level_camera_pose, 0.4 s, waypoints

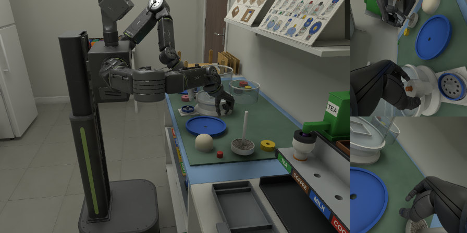R 196 472 1017, 0 100 0, 90 0 44, 9, tips 13 24 105, 13 55 105, 6 36 62, -8 34 55, -18 34 49. L 80 459 1285, 30 88 35, -74 -1 67, 26, tips 13 -12 104, 12 -65 105, 6 -36 62, -8 -34 55, -18 -33 50. Base. Camera 603, 0 43 90, 100 1 0
R549618504500600500590500544009t500500500i500500500m500500500r500500500l500500500 L520615571530588535426499567026t500500500i500500500m500500500r500500500l500500500 B500500500

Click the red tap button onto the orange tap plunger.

Rt500499500 L519615571515588544407498536021t500496500i501507500
